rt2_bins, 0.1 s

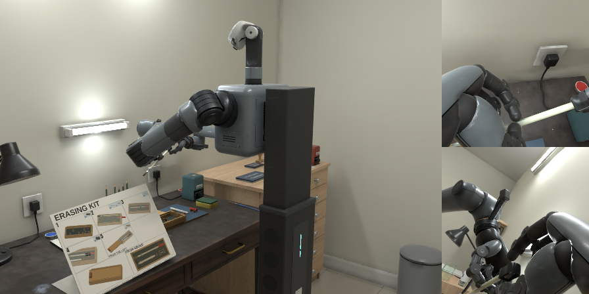R 632 -117 295, -8 89 -45, 13 46 88, 16, tips 17 24 124, 26 70 125, 6 44 75, -13 41 66. L 621 -37 248, -21 -62 -75, -92 -12 36, 0, tips 17 -36 108, 24 -52 109, 6 -45 64, -14 -43 57. Base. Camera -901 1301 696, 64 -75 -19, -76 -65 0

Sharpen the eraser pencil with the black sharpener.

0 128 128 128 128 128 128 226 128 129 128 128 127 128 128 128 128 128 128 128 128 128 128 128 128 128 254 128 128 128 128 128 128 128 128 128 128 128 128 128 128 128
